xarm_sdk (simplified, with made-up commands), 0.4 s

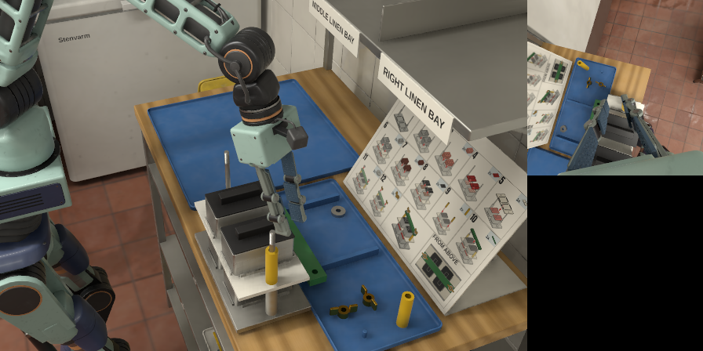R 424 -433 257, 15 -26 -95, -87 -50 0, 30. Base. Camera 102 -1122 970, 29 72 -64, 93 -37 0
arm.set_servo_cartesian([424.2, -432.9, 256.5, 179.7, -17.5, -60.0])
arm.set_gripper_position(185)
base.move(0.0, 0.0, 0.0)

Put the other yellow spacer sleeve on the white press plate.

arm.set_servo_cartesian([518.5, -479.5, 203.5, 179.7, -24.0, -60.1])
base.move(0.0, -0.1, 0.0)
